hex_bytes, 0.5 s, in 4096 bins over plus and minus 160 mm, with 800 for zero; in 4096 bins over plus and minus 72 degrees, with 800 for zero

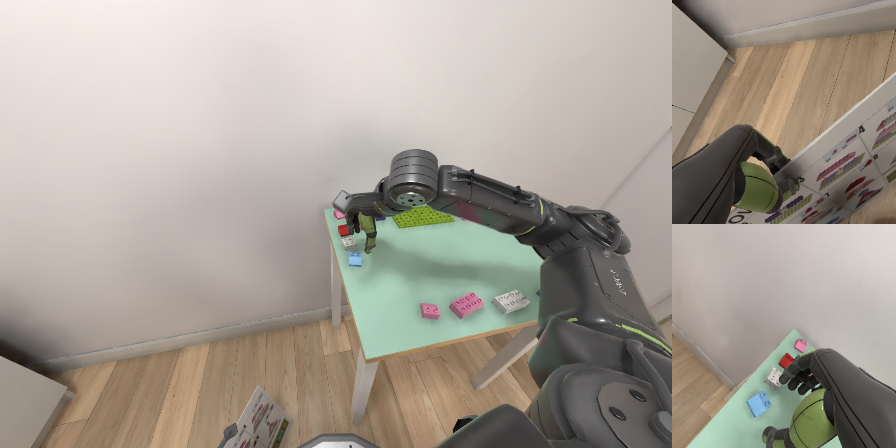R 56 342 384, 0 100 0, -39 0 92, 54, tips 14 12 124, 21 81 125, 4 81 125, -12 82 122, -27 84 109. L -333 920 61, 21 97 -10, 88 -24 -42, 0, tips 19 -39 124, 24 -52 126, 7 -51 125, -10 -43 56, -22 -42 51. Base. Head -23 38. Camera 1194, 0 62 79, 100 0 0

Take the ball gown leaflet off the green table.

8008008008008008007088008008008008008008008008008008008008008008008056A481E760808801F1E7D696C88D80F70E84E814755838800800800800800800800800800800800
